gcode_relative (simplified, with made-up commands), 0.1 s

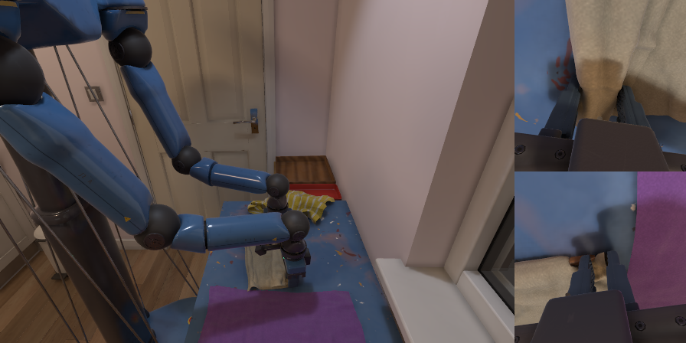R 534 -71 839, -1 10 -100, 17 -98 -10, 18. L 495 92 837, 0 0 -100, -100 3 0, 44. Base. Camera 494 -613 1504, -7 87 -48, 100 6 -5

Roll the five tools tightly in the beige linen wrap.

T1 G91 G1 X0.1 Y0.1 Z0.0 A-0.4 B0.3 C0.0 S14.1
